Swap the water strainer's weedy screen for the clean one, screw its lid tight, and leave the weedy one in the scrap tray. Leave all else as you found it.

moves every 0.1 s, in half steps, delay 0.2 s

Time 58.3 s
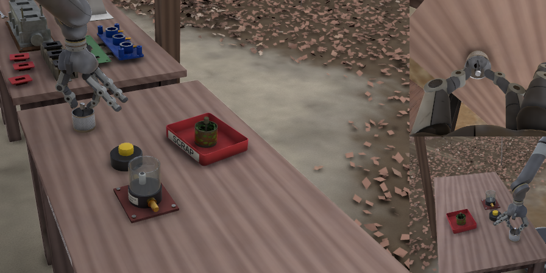C531 R413685610500600500598500480029t500473676i530625657m500525678r470625657e372555543

Rt500504500i500500499m500495500r500500499
Rm500497501r500500499
Rm500503501
Rt500503500
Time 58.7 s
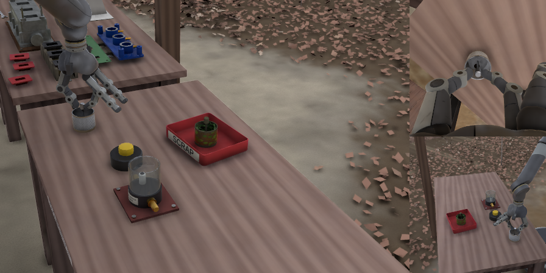C531 R413685610500600500598500480016t500478675i530623658m500518677r470624658e372556543

R500500500t500504500
Rt500502499i500504496m500495498r500505496
R500496500t500506497i500502499m500486495r500502498
R500482500t500511495i500498502m500479492r500497502
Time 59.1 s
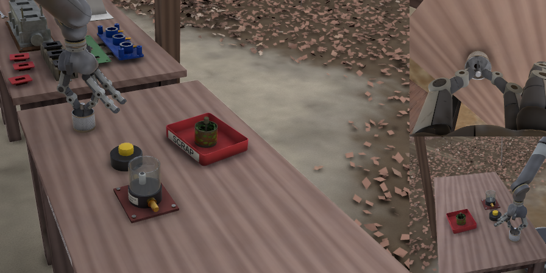C531 R413685610500600500598500480015t500482675i530620661m500520678r470619662e372556543

R500466500t500512495i500494504m500480492r500493505
R500458500i500492506r500494505
R500462498i500492506m500482493r500497502
R500476500t500512495i500492505r500499501
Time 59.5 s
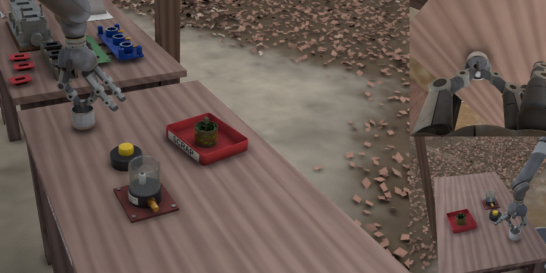C531 R413682610500600500598500480010t500483675i530617663m500516677r470613667e371554542

Ri500492505
Rr500497502
Ri500494503r500498501
R502498496
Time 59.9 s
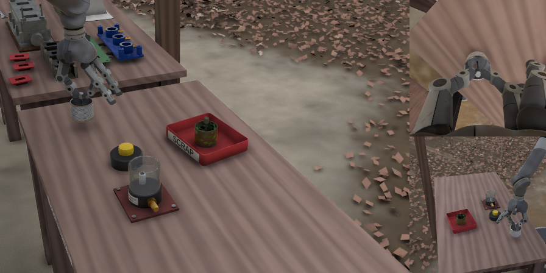C531 R413677610500600500598500480010t500483675i530607671m500516677r470609669e370551541

R507492486500506500500i500495503r500498501
R516484475500514502500i500495502r500496502
R527472456500522502500
R536464441500528500500i500497501r500496502
